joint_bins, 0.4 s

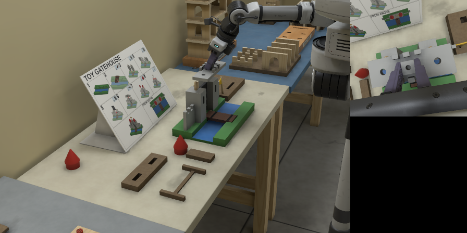R joints 80 102 -81 118 -89 69 30, 734 -120 231, 45 8 -89, 19 -98 1, 23. Torso joints 666. Base. Camera -174 1211 839, 56 -69 -45, -79 -62 -4

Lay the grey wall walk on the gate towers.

114 125 119 115 121 124 128 29 128 128 128 128
